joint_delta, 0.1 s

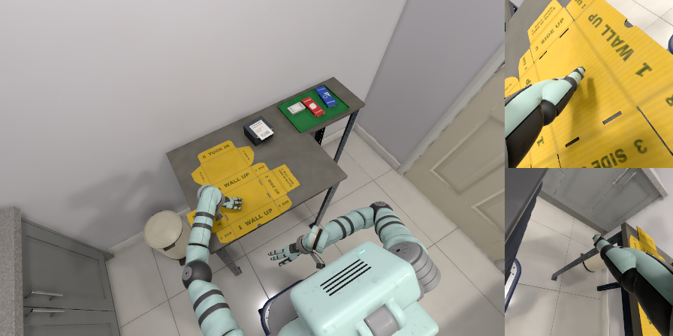R joints 38 40 -59 139 67 -99 56, 276 -46 838, -7 -13 -99, 47 87 -14, 25, tips 47 87 62, 22 120 83, 3 129 85. L joints 68 24 -48 53 97 -91 -19, 586 103 821, -5 34 -94, -18 92 34, 26, tips 47 -87 62, 22 -121 82, 4 -131 82. Torso joints 238. Base. Camera 132 133 1852, 49 -20 -85, -48 -88 -7

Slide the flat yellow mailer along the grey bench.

R502501502500502500500501i500501498 L507486489476494493503499t500500501i500498497m499503504 B500500500
